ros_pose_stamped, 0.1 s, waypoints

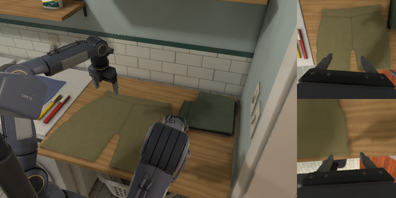R 427 -159 82, 0 0 -100, 24 -97 0, 85. L 528 222 248, 12 2 -99, 7 -100 -1, 90. Base. Camera -137 -404 927, 66 40 -64, 52 -86 -1
right_pose: {position: {x: 0.4270, y: -0.1593, z: 0.0819}, orientation: {x: -0.993, y: -0.120, z: 0.002, w: 0.001}}
right_gripper: {position: 0.0850}
left_pose: {position: {x: 0.5276, y: 0.2217, z: 0.2479}, orientation: {x: -0.997, y: -0.037, z: -0.060, w: 0.009}}
left_gripper: {position: 0.0900}
base: {forward: 0.0000, left: 0.0000, turn_left: 0.000}

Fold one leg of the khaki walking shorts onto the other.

right_pose: {position: {x: 0.4276, y: -0.1601, z: 0.0782}, orientation: {x: -0.993, y: -0.117, z: 0.001, w: 0.002}}
right_gripper: {position: 0.0800}
left_pose: {position: {x: 0.5617, y: 0.1943, z: 0.2370}, orientation: {x: -0.996, y: -0.047, z: -0.076, w: 0.009}}
left_gripper: {position: 0.0850}
